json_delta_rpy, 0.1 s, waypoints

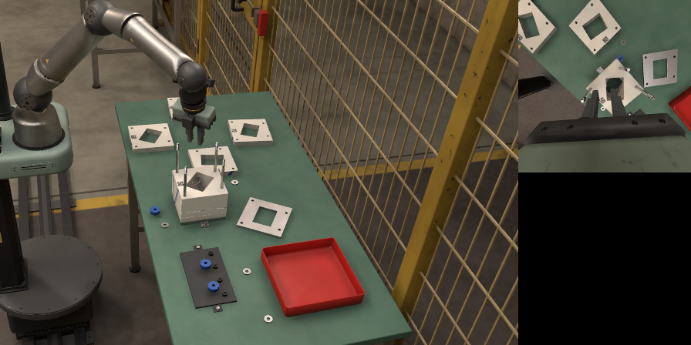R 471 -384 230, 11 13 -99, 79 -61 0, 21. Base. Camera 105 -1836 1281, 29 74 -61, 95 -29 10

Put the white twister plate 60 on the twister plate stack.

{"arm": {"position": {"x": -9.7, "y": 44.7, "z": -14.0}, "rotation": {"roll": -0.8, "pitch": 0.8, "yaw": 1.0}}, "base": {"forward": 0.0, "left": -0.6, "turn_left": 0.0}}
